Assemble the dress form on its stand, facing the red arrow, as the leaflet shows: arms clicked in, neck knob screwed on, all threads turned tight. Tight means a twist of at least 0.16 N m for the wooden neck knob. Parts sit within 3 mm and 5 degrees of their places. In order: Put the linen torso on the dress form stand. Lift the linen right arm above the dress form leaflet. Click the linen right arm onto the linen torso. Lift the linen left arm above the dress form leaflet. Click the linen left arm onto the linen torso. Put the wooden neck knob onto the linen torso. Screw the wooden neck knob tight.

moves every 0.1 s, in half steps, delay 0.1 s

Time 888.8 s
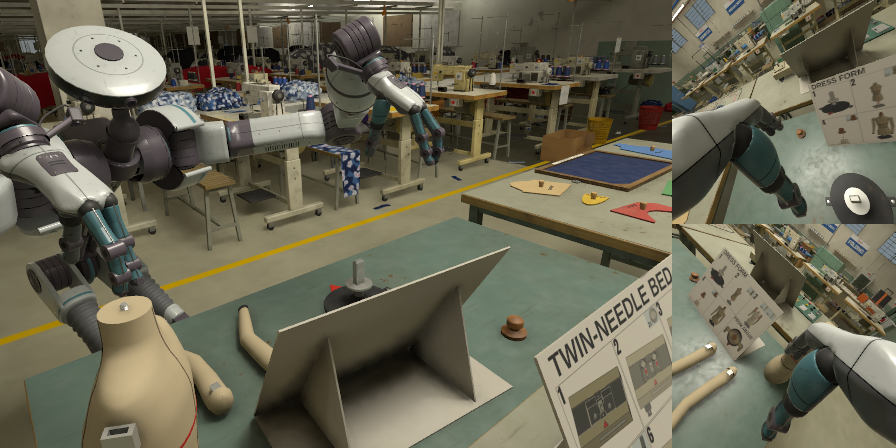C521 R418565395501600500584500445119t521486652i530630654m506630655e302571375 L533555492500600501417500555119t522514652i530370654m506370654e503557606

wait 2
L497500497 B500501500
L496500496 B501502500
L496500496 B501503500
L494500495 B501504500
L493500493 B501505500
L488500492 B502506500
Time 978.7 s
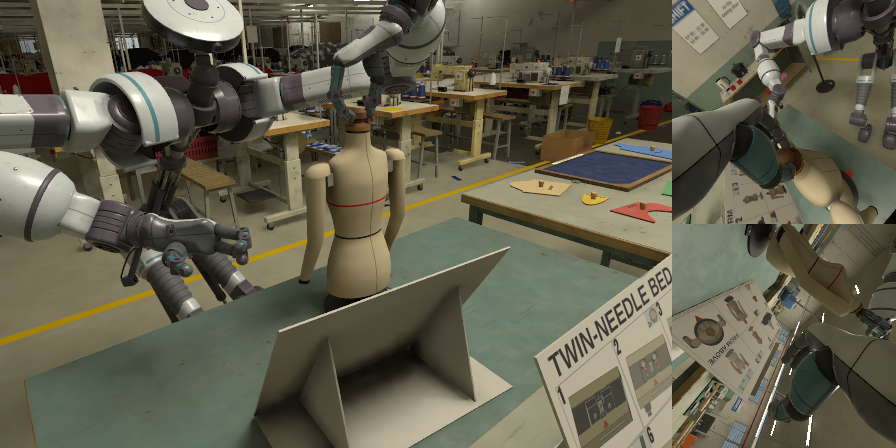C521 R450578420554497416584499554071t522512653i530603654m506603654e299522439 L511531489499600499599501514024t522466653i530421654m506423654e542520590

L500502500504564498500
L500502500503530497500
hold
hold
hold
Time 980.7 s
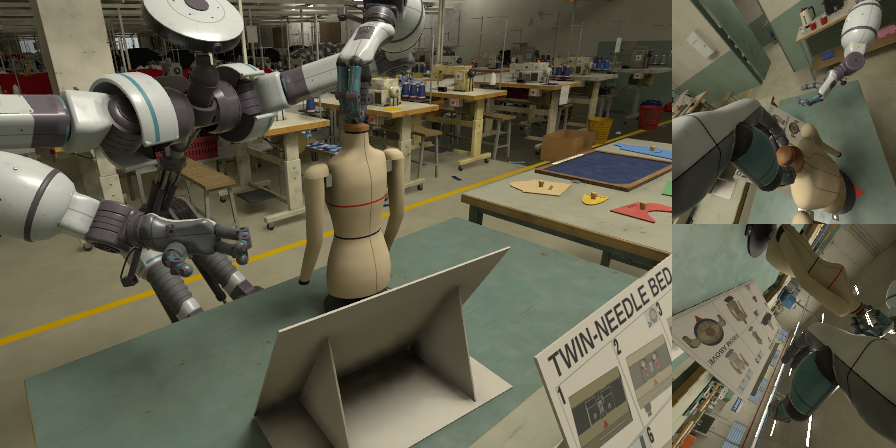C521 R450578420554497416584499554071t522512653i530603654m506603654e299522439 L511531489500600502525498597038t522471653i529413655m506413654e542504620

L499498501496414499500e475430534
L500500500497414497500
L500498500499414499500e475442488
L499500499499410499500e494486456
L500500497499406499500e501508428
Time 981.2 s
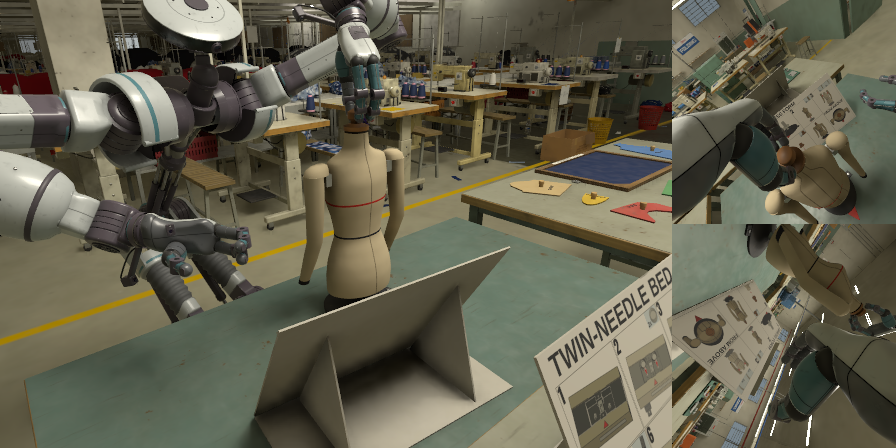C521 R450578420554497416584499554071t522512653i530603654m506603654e299522439 L511531489499600500449499586038t522471653i529413655m506413654e537491620

L503502497500400500500
L500500497501396499500
L496498499503394497500e453438406
L494496497503396497500e444436406
L497498500503402497500e442440412
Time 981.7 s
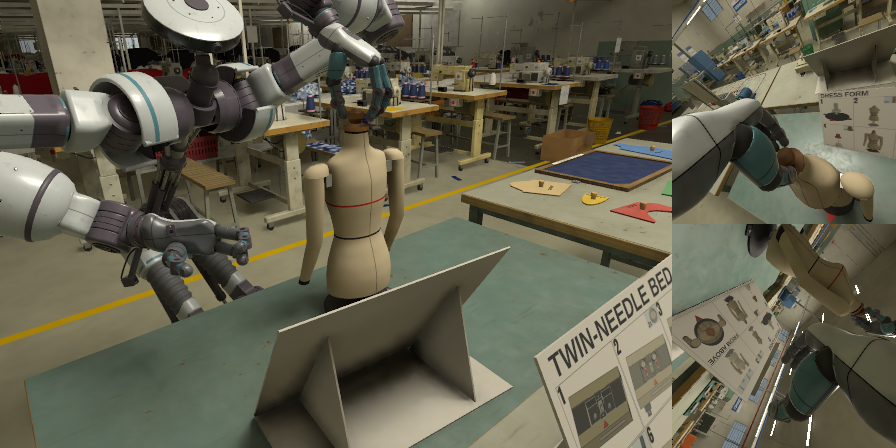C521 R450578420554497416584499554071t522512653i530603654m506603654e299522439 L511531489498600499400498510038t522471653i529413655m506413654e529481598

L500498500503414497500e450454425
L500500500503436497500e458464445
L500500500503466497500
hold
hold
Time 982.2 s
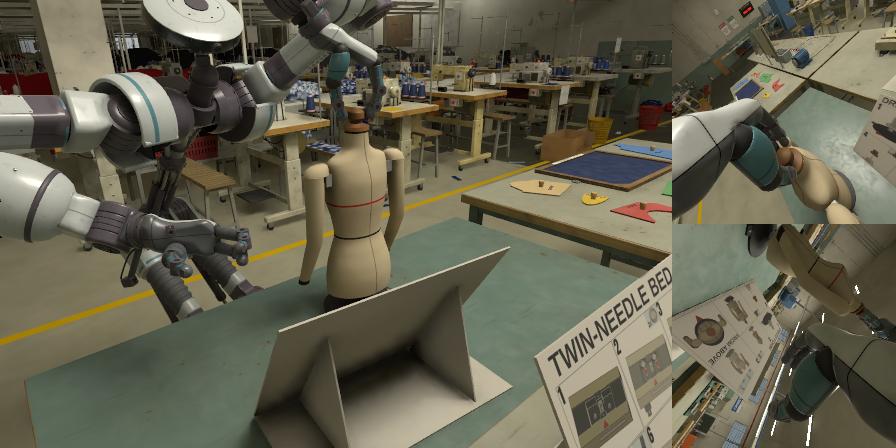C521 R450578420554497416584499554071t522512653i530603654m506603654e299522439 L511531489500600500407500463038t522471653i529413655m506413654e521474587

hold
Lt500497500i500503500m500503500
Lt500495500i500505500m500505500
R500500500 Li500505500
L500500500499502501500t500501500i500505500m500505500
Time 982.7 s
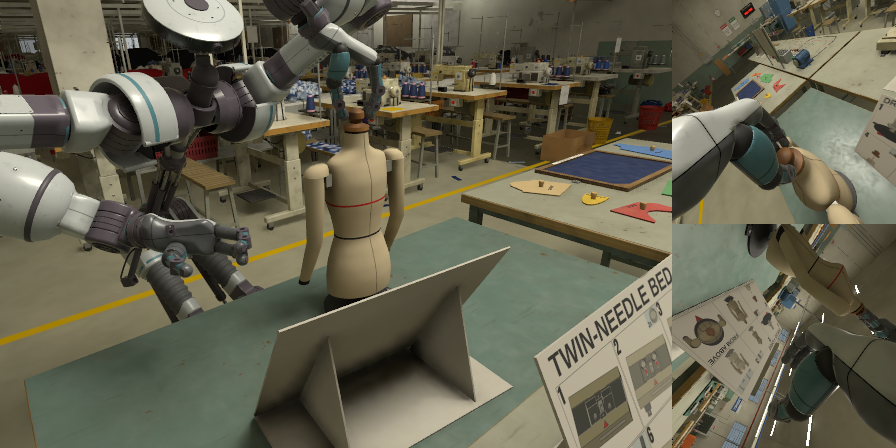C521 R450578420554497416584499554071t522512653i530603654m506603654e299522439 L511531489501600500407501464030t522468653i529417655m506418654e521474586

L501500501499506501500t500498500i500502500m500501500
L501500501500510500500t501488497i500508498m500502499
L500500500500528500500t501483496i500509497m500503498
L500500500500550500500t501485496i500509497e519506542
L501500501500576500500t501484496i500512496m500504499
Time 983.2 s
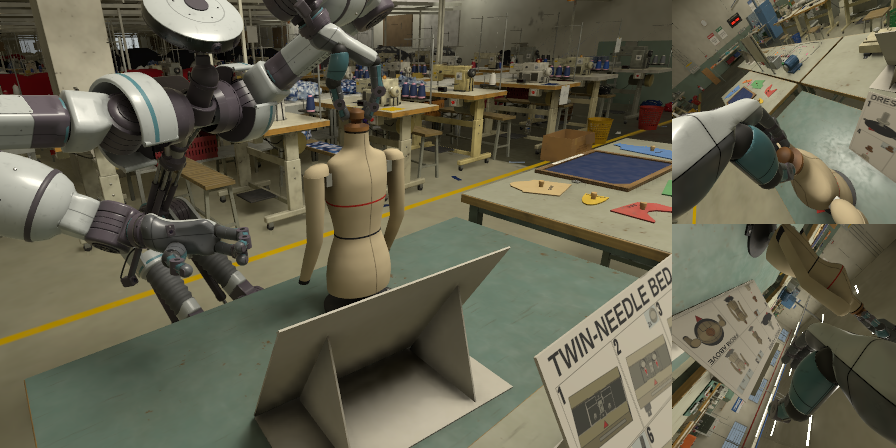C521 R450578419554497416584499554071t522512653i530603654m506603654e299522439 L511531488500600500401500484025t522465653i530419654m506421653e524475592

L501500501500596500500t501480495i500515496m500505499e545534587
L503500503499606501500t501477493i500517495m500506498
L503500503499608501500t502474492i500519494m501506498e552564598
L504500501499604501500t502472491i499520494m501507498
L501498501499600501500t503471490i499521493m501508497e542574573
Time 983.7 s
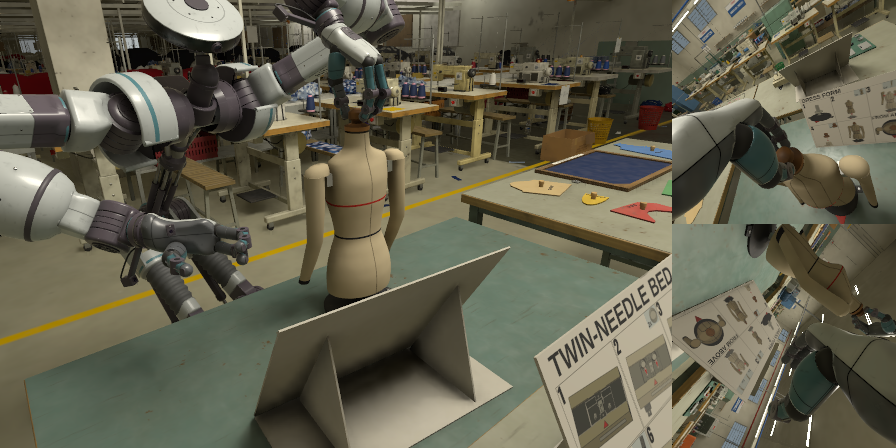C521 R450578420554497416584499554071t522512653i530603654m506603654e299522439 L511531489500600501428499569024t522465653i531420654m506422653e536488613

L501500501499596501500t503472491i499520493m500507497
L503500500497592503500t502474492i499519494m500506498
L503500500497590503500t502476492i499517494e526574519
L504500501499590501500t502477493i499516495m501505498
L503500500500590503500t502479494i499515495
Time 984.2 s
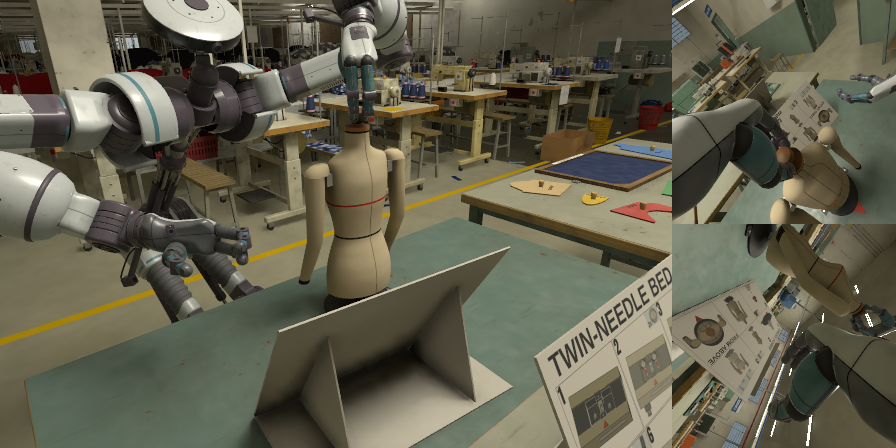C521 R450578420554497416584499554071t522512653i530603654m506603654e299522439 L511531489501600500503500600024t522465653i531420654m506422653e543506620

L501500499500590503500t502480494m500504498e515566457
L501500499501592501500t502481495i499514496
L501500499501598501500m500504499e502546423
L500502497501604501500
L499502499501608501500
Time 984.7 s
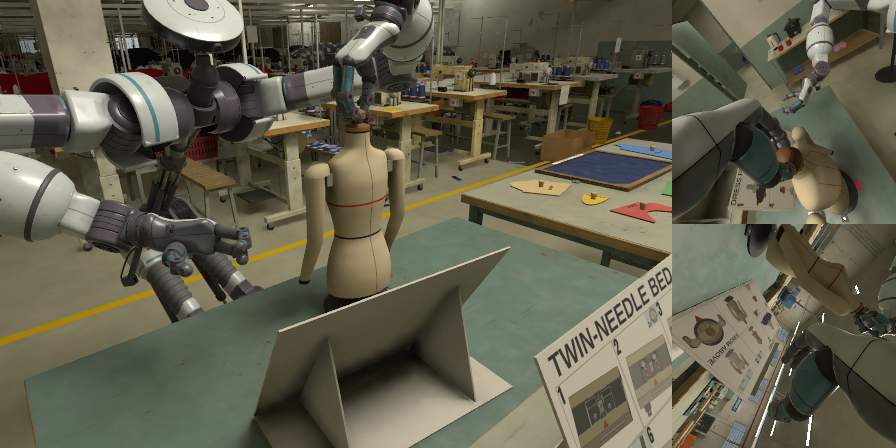C521 R450578420554497416584499554071t522512653i530603654m506603654e299522439 L511531489500600499578500562024t522465653i531419655m506422654e545521604

Re500500500 L499502499503608500500e477516385
L500502497503598500500
Re500498500 L501502499504584498500t502482495e472488412
L500500500504556498500e479480446
L500500500503526500500
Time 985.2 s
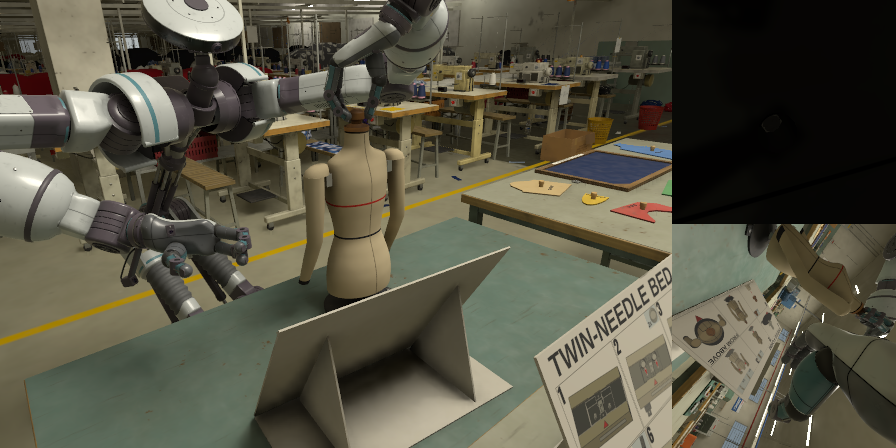C521 R450578419554497416584499554071t522512653i530603654m506603654e299522439 L511531488500600499599500488024t522465653i531419655m506422654e539522581

Lt502483495i499514496
hold
hold
Lt502482495
Lt501488497i499509497m500503499
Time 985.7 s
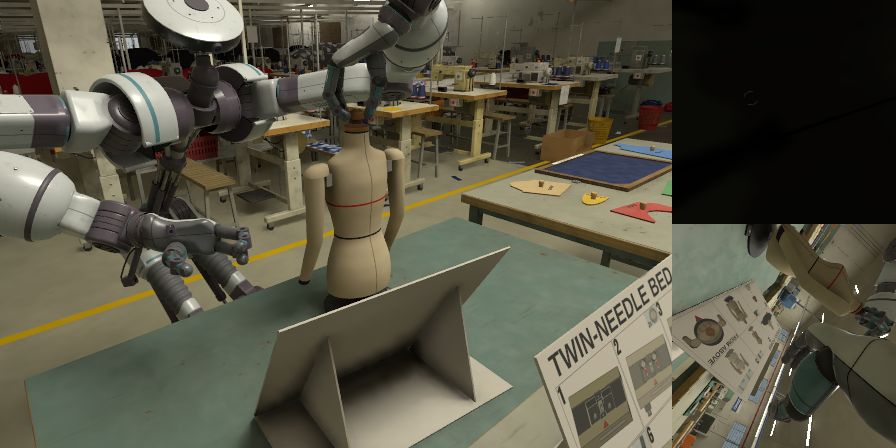C521 R450578420554497416584499554071t522512653i530603654m506603654e299522439 L511531489499600500599501485024t522465653i531419655m506422654e539521580

Lt500497500i500502500m500501500
L501500501500498497500t500501500i500499500m500499500
L500500500499494499500
L500502500500486500500t500501500i500499500m500499500
L501502501500468500500m500499500e513500536
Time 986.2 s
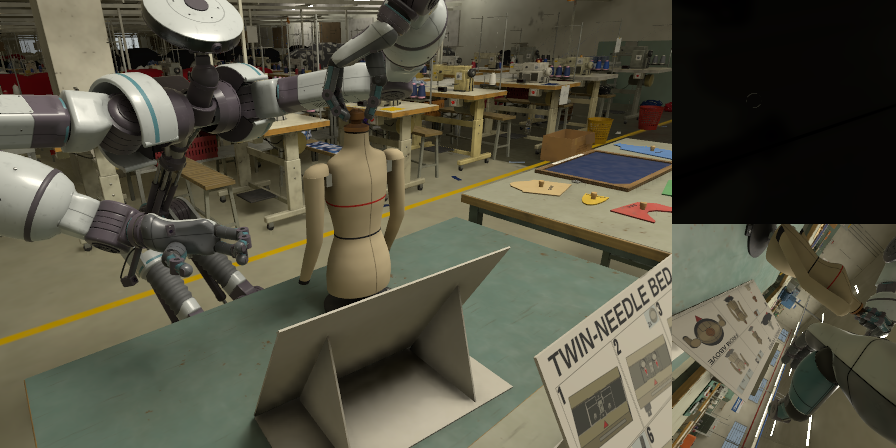C521 R450578420554497416584499554071t522512653i530603654m506603654e299522439 L511531489500600500599500490028t522467653i531417655m505420654e539521581

L501500501500444500500t500504500i500497500m500496500
L501498501500418500500t500505500i500495500m500494500e524490587
L501498501499402501500t500503500i499496499
L500496503496394502500i499499500e520476615
L499498501496394502500
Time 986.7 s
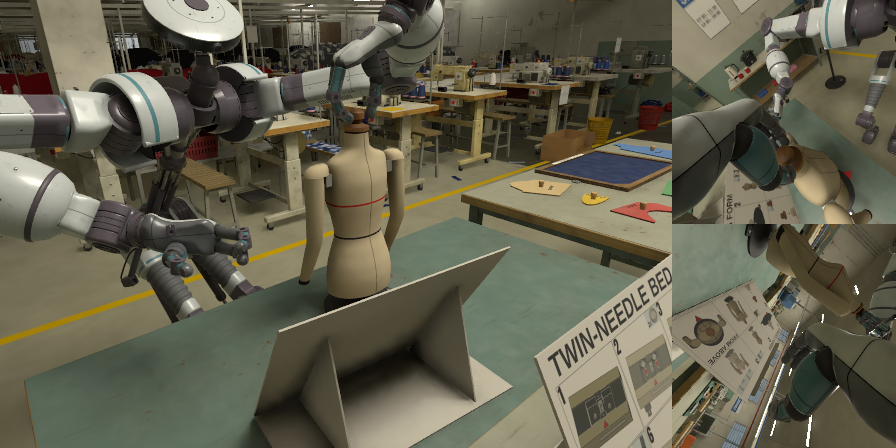C521 R450578420554497416584499554071t522512653i530603654m506603654e299522439 L511532489501600502580498560038t521471653i530412655m505414654e544518603

L499498501497400500500i500501500e502456599
L499498499497404500500
L499496499496408499500e486436566
L497498500496412499500
L499498501497414500500e477430531
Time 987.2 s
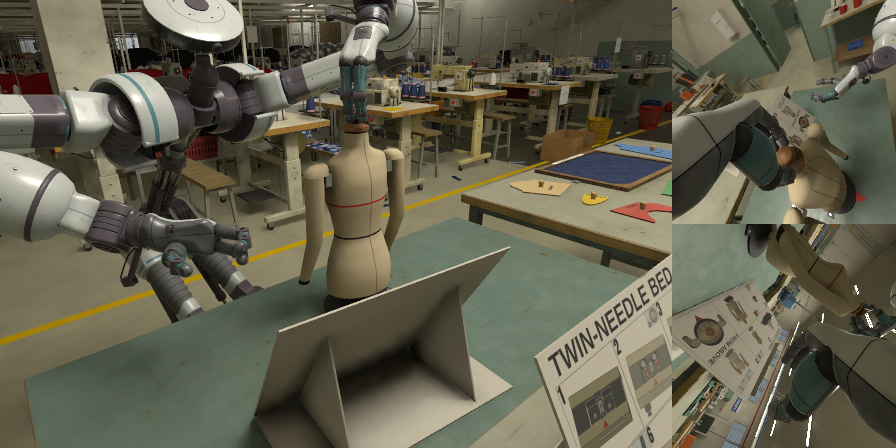C521 R450578420554497416584499554071t522512653i530603654m506603654e299522439 L511531489500600501506499600037t521471653i530414655m505414654e542503621

L499500499497414500500
L499498499499410499500
L499500499499406499500
L499498499499404499500
L499498499500400497500
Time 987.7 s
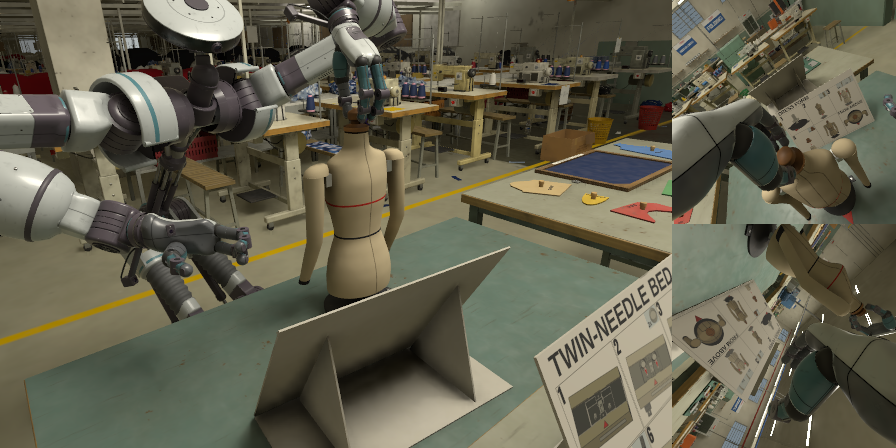C521 R450578420554497416584499554071t522512653i530603654m506603654e299522439 L511531489498600500430499572037t521471653i530414655m505414654e535485617

L499500499503396497500e449428413
L497500497503394497500
L497498497503394497500e443446399
L499500499503402497500
L500500500503416497500e457474423
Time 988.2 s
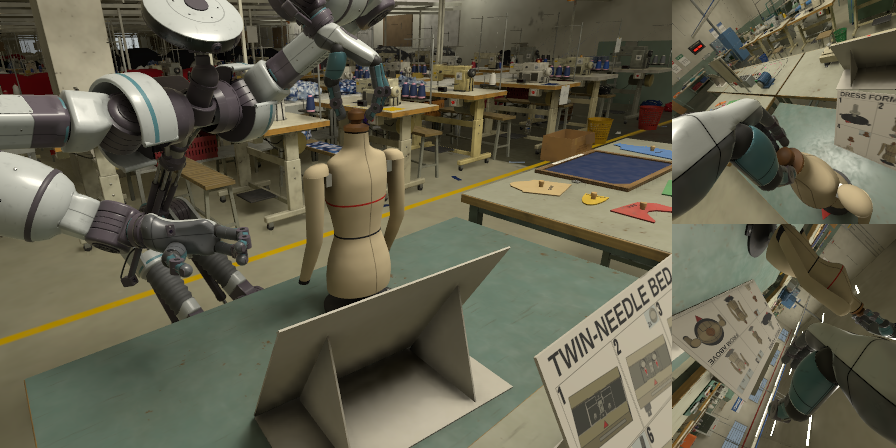C521 R450578420554497416584499554071t522512653i530603654m506603654e299522439 L511531489499600499401499486037t521471653i530414655m505414654e522471594

L500500500501448499500
L500498500501478499500
hold
hold
Lt500499500i500501500
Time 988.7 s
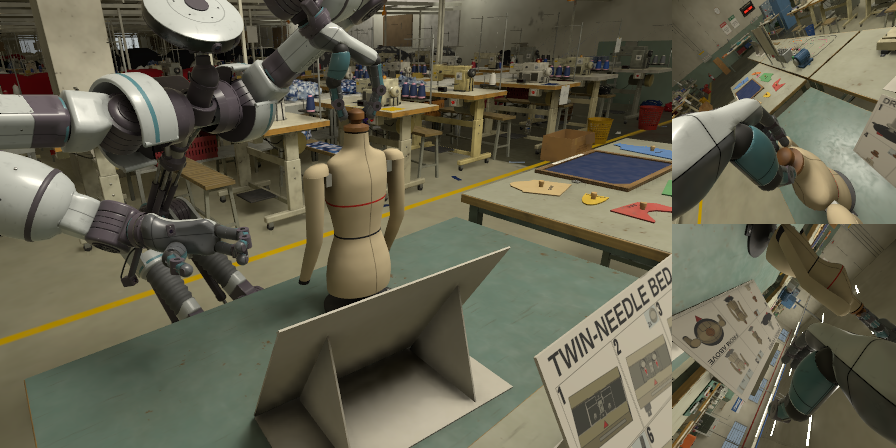C521 R450578420554497416584499554071t522512653i530603654m506603654e299522439 L511531489500600499407500463037t521471653i530414655m505414654e519470588

L500502500501502501500t500495500i500504500m500504500
Lt500495500i500505500
L500500500500502500500t500495500i500505500m500504500
L500500500500504500500t500501500i500505500m500504500
L500500500500510500500t500499500i500501500m500499501
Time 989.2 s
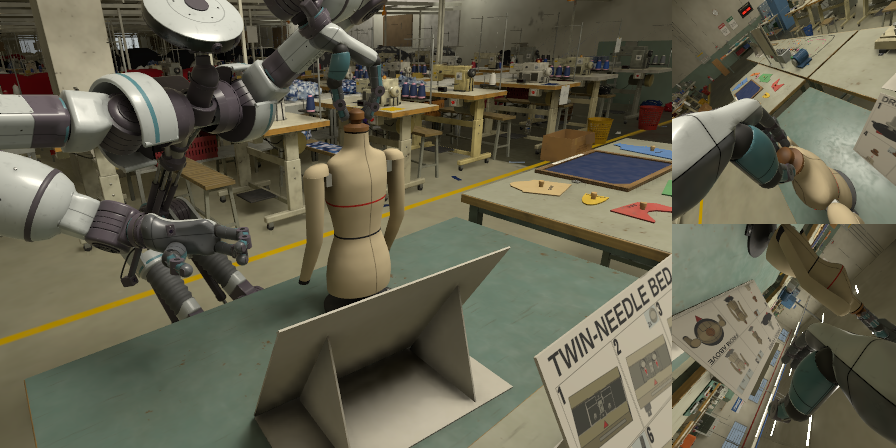C521 R450578420554497416584499554071t522512653i530603654m506603654e299522439 L511531489500600500406500465029t521468654i530418655m505419654e519470588

L500500500500528500500t501486497i500508498m501502499
L500500500500550500500t502473492i500515495m501506497e522508544
L501500501500576500500t503468488i499521492m501509496
L502500504499596499500t503472490i499520493e548536590
L502498504497606500500t503472491i499521493m500508498e553550599
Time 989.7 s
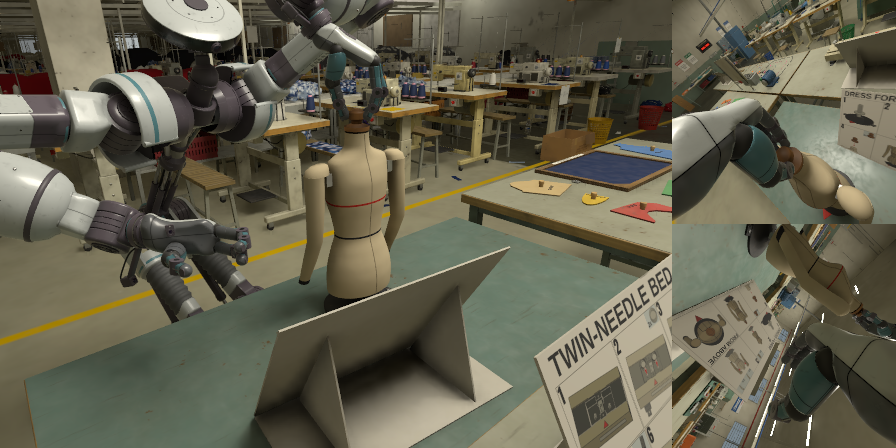C521 R450578420554497416584499554071t522512653i530603654m506603654e299522439 L511532488500600501402500518024t522463653i530419655m506421653e526474601

L503498503499606501500
L504498501499604501500t503473491m500507498e551574587
L503500500499600501500t502477493i499517495m500506498
L501500501499596501500t502478493i499516495m500505498e538576553
L501500501499592501500t502480494
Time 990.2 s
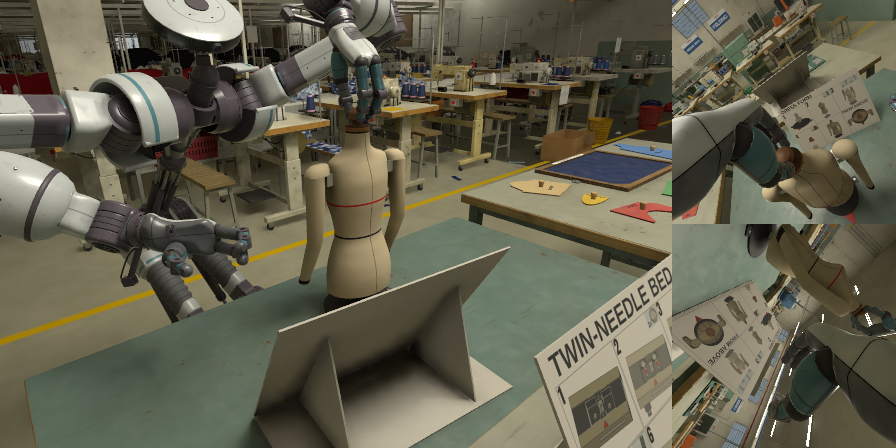C521 R450578420554497416584499554071t522512653i530603654m506603654e299522439 L510531489501600501456499590024t522464653i529419655m505421654e538492620

L503500500497590503500t501481494m501504498
L503500500499588504500t501481495i500516496m501504499e525572499
L504500498500588503500
L503500500501590501500t501480494
L501500499501594501500t501481495i500515496
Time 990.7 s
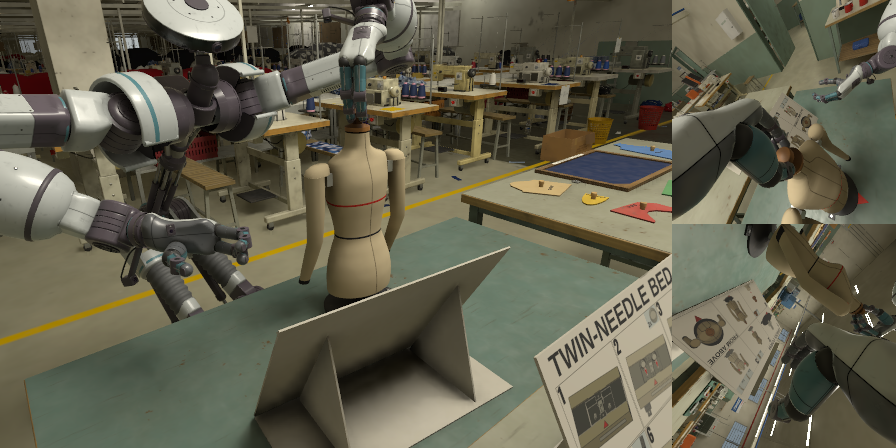C521 R450578420554497416584499554071t522512653i530603654m506603654e299522439 L511531489501600500535500594024t522464653i530419655m506421654e544511618

L501502499501598501500t501483495i500514496m500503499e505552420
L500502500503604503500t501484496i499513496
L499502499504608501500e486530390
L498502496503608500500t501485496i499512496
L500502497503598500500e474506395
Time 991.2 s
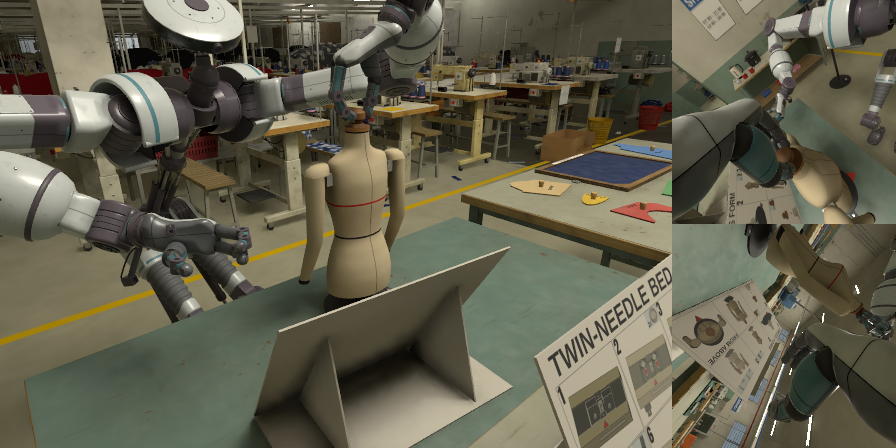C521 R450578420554497416584499554071t522512653i530603654m506603654e299522439 L511531489500600499596500527024t522465653i530419655m506421654e543521593

L499502499503584500500
L500500500504556498500t501483495i500513496
L500500500504526498500t501482495i500514496
Lt501481495
Li499515496m500504499
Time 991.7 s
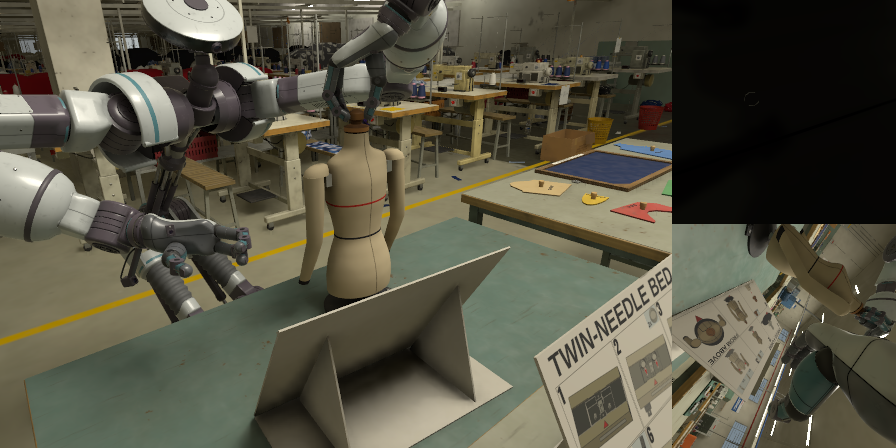C521 R450578420554497416584499554071t522512653i530603654m506603654e299522439 L511531489500600500599500485024t521464653i531419655m506421654e539522580

Lt501483495i499513496
Lt501493498i500506498m500502499e502492504
Lt501500500i501500500m501500500e501482511
Re500500500 L499500501500496500500t500501500i500499500m500499500e501478514
L499500501500492500500m500499500e502478518
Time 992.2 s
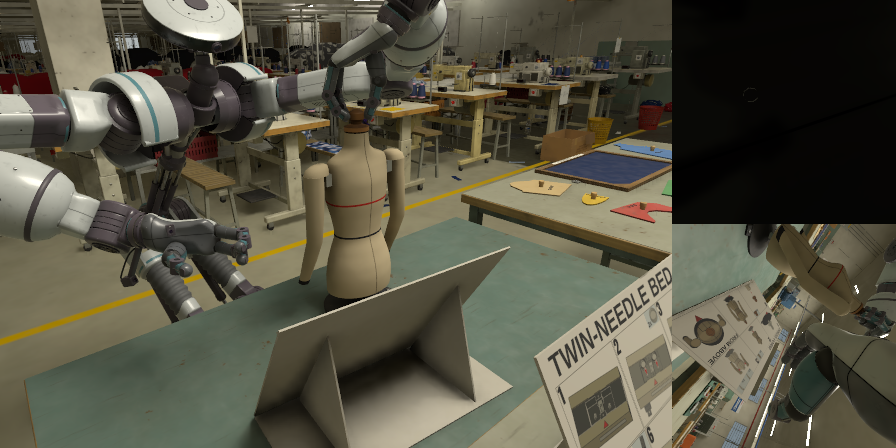C521 R450578420554497416584499554071t522512653i530603654m506603654e299522439 L511531489500600500599500486027t522466653i531418655m506420654e539519581

L501500501500478500500t500501500i500499500m500499500e507482531
L501500501500458500500i500498500m500498500
L501500501500430500500t501504500i500495500m500495500
L501500501499408501500t500504500m500495500
L501498501497396500500i499498500
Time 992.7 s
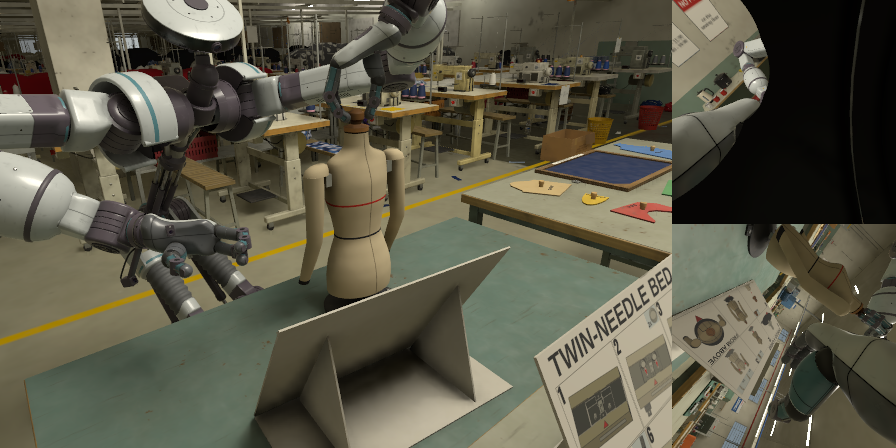C521 R450578420554497416584499554071t522512653i530603654m506603654e299522439 L511532489501600502594499534036t521470653i531413655m506415654e543517596

L500498503497392500500t500501500
L499498501496396502500e505464605
L499498499496402502500
L499498499497408500500e487438574
L499498499496410499500
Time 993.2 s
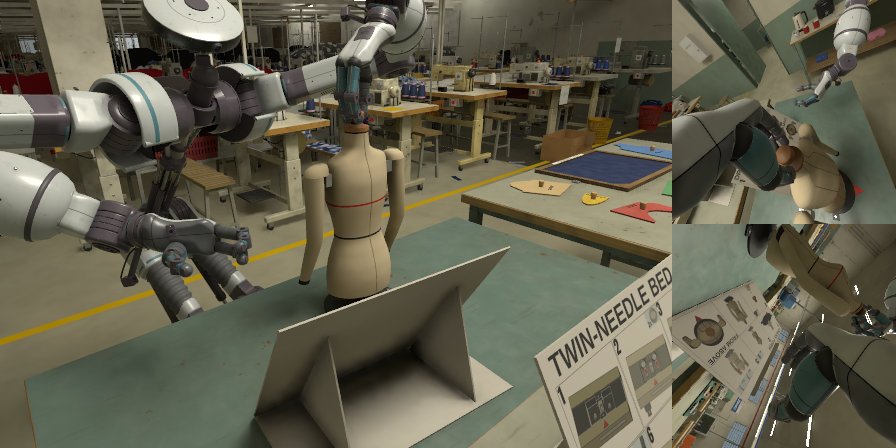C521 R450578420554497416584499554071t522512653i530603654m506603654e299522439 L511532489500600502530498595037t521471653i530413655m506414654e543505619

L500498500496412499500
L497498500496414499500e471424520
L500498500499414499500e473434497
L499498499499412499500e488474465
L500502497499408499500e497500438
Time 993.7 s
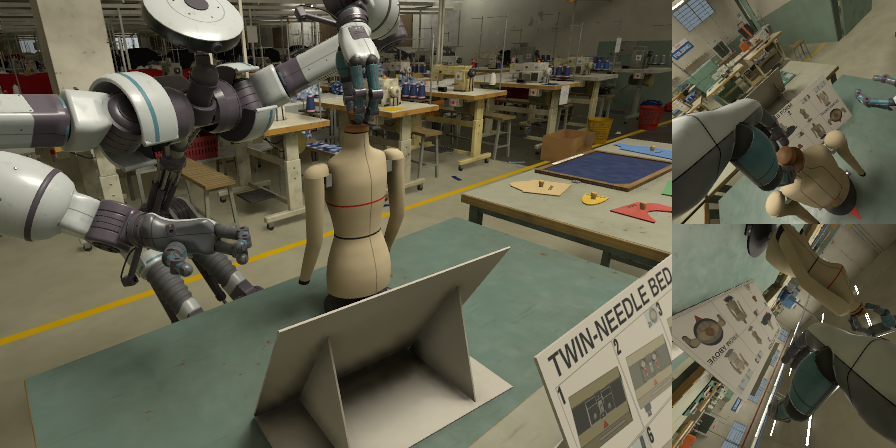C521 R450578420554497416584499554071t522512653i530603654m506603654e299522439 L511531489499600501453499588037t521471653i530413655m506414654e537491621

L501500496499402499500
L499500499501398499500
L496496499503394497500e453432409
L496498499503392497500
L497498497503396497500e444444406
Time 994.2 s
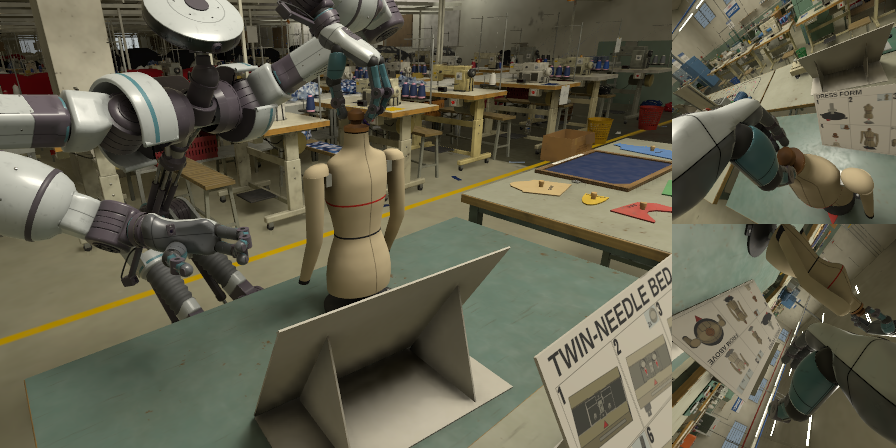C521 R450578420554497416584499554071t522512653i530603654m506603654e299522439 L511531489499600499401499515037t521471653i530413655m506414654e529480600

L500502497503408497500e445450418
L500498500503428497500
L499498501501460499500
hold
L501500501
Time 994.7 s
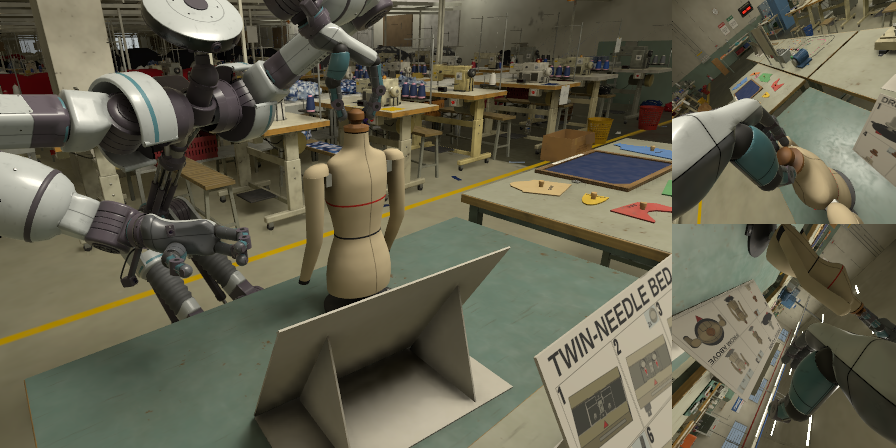C521 R450578420554497416584499554071t522512653i530603654m506603654e299522439 L511531489500600499407499463037t521471653i530413655m506414654e522474587

hold
Lt500497500i500503500m500502500
L500502497t500494500i500506500m500504500
Li500506500m500504500
L500502500500502500500t500499500i500506500m500504500
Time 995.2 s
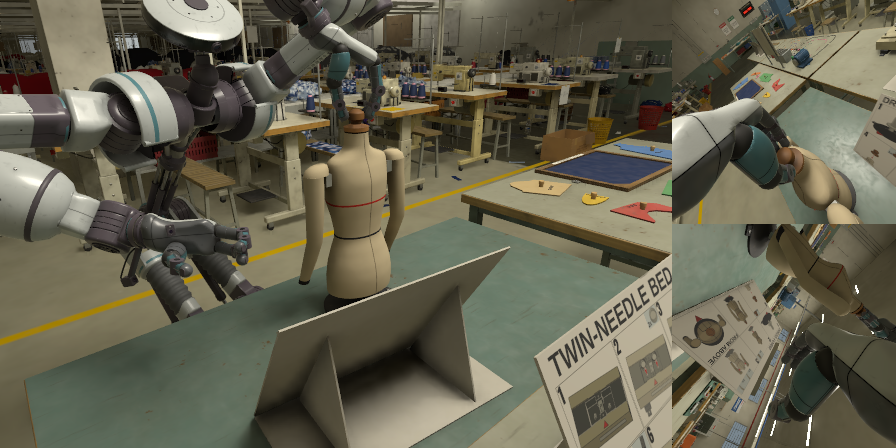C521 R450578420554497416584499554071t522512653i530603654m506603654e299522439 L511531489500600500407500464030t521467653i530418655m506417654e522474587

Lt500501500i500501500m500504501
L501500501500504500500t501491498i500506498m500501500
L500500500500514500500t502477494i500514496m500504498
L500500500500534500500t503467489i500521493m500507496e510502528
L500500500500556500500t503471490
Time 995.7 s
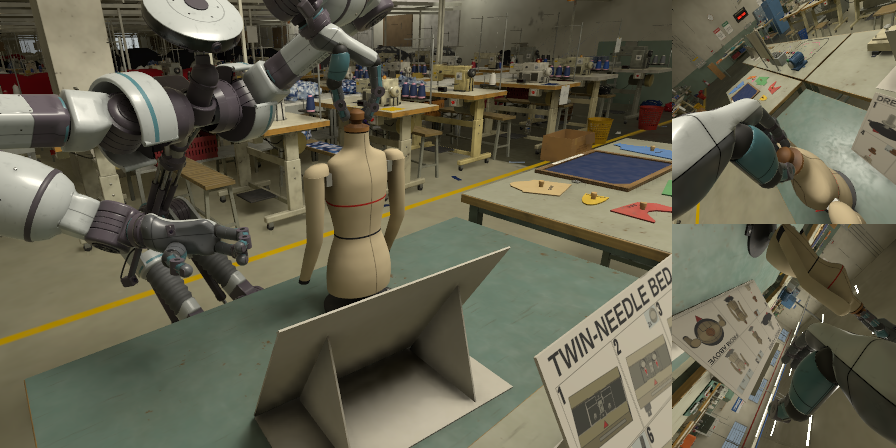C521 R450578419554497416584499554071t522512653i530603654m506603654e299522439 L511532488500600500403500476024t521464653i531419655m506421653e523474589

L500500503500580500500t503472491m501507498e536522573
L503500503500598500500t503474492m501506498
L503500503499606501500t503475493i498519494e552554598
L504500501499606501500t503477493i498517494m500504498
L504500501499604501500t503480494i498516495m500504499e547572586
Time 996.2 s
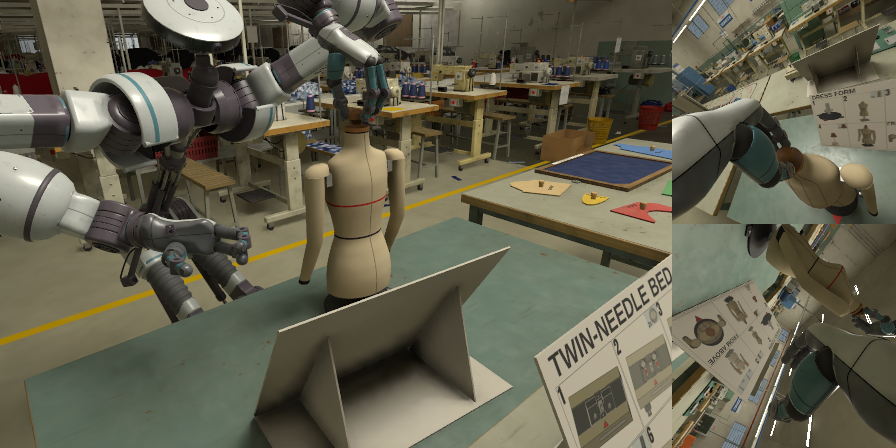C521 R450578420554497416584499554071t522512653i530603654m506603654e299522439 L511532489501600501418500557023t521464653i530419655m506422653e534485610

L503500500499600501500t502481495i499515496m500503499
L501500501497594503500t502482495i499514496
L501500501497590503500t502483495m501502499e530576533
L503500500499590501500t502484495i499514496
L503500500500590503500t501484496
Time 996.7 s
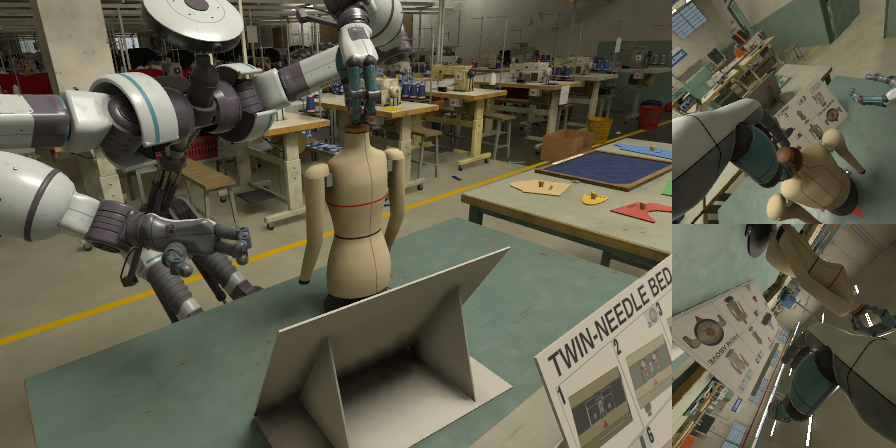C521 R450578420554497416584499554071t522512653i530603654m506603654e299522439 L511532489501600500490500600024t522465653i530419655m506421653e542504621

L503500500500590503500m500502499e519568474
L503500500500592503500t501483495i499515496
L501502499501594501500e508556437
L501502499501598501500
L500502497501604501500e494536400
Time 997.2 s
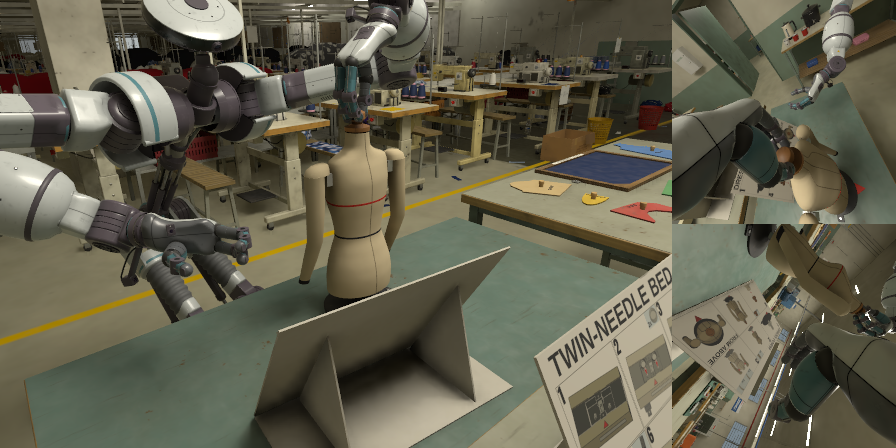C521 R450578420554497416584499554071t522512653i530603654m506603654e299521439 L511531489501600499568500573024t522465653i530419655m506421653e545519608

L500502497501608501500
L500502497503608500500e474510382
L500502497504596498500
L499500499504580498500e472486418
L500500500503550500500
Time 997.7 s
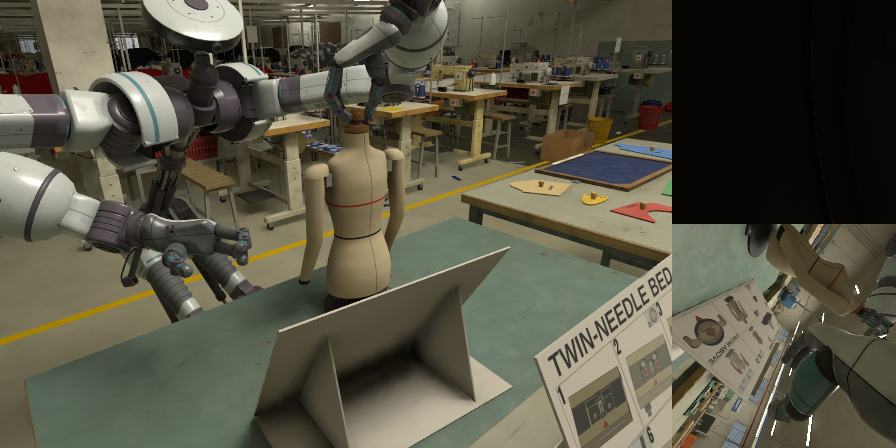C521 R450579419554497416584499554071t522512653i530603654m506603654e299522439 L511531489499600499600501494024t521465653i530419655m506421653e540523582

L501500501501520499500
Lt502482495i500516495m500503499
hold
hold
hold
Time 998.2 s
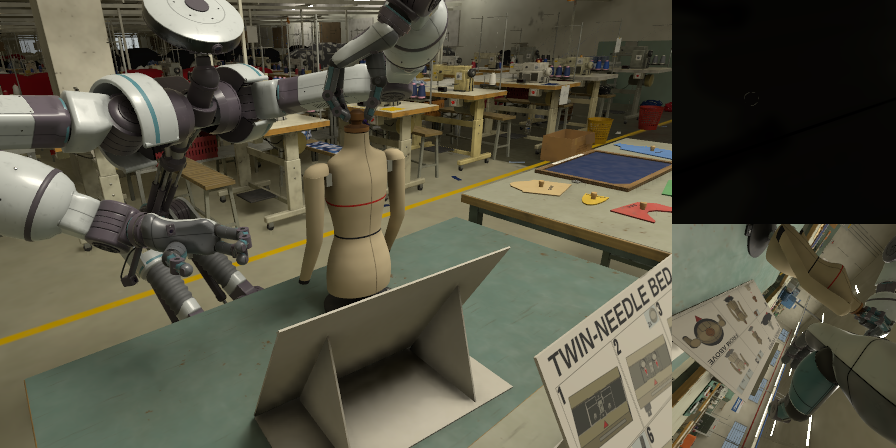C521 R450578420554497416584499554071t522512653i530603654m506603654e299522439 L511531489500600500599500485024t521465653i531419655m505421653e539522580

Lt501491498i499508498m500501500
L500500500t499500500i499500500m501500500
L500500500500496500500t500501500i500499500m500499500
L500500500500490500500e504492514
L501500501500472500500t501500500i500499500m500499500
L501500501500450500500t500501500m500499500
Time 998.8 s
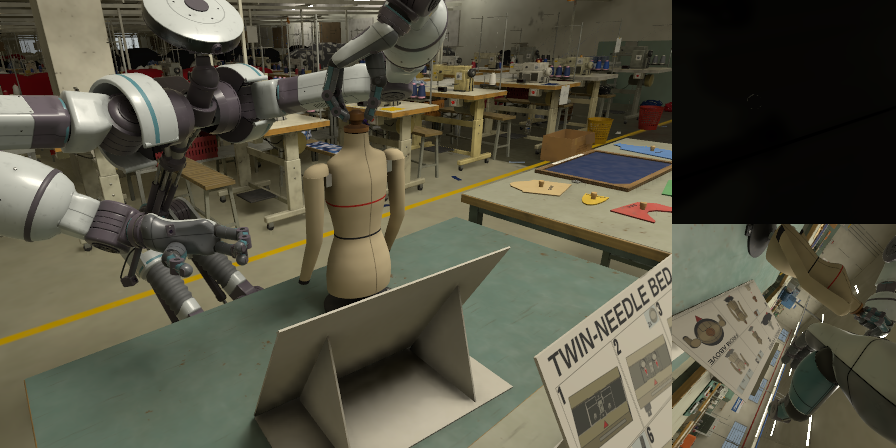C521 R450578420554497416584499554071t522512653i530603654m506603654e299522439 L511531489500600500600500491028t521467653i531417655m505420654e540521583

L501502501500422500500t500505500i500495500m500495500e525500579
L501500501500402500500i500495499m500494500e525484606
L500498503497394500500t500503500
L499498501496394502500i499500500m500498501e514474613
L499494501496398502500
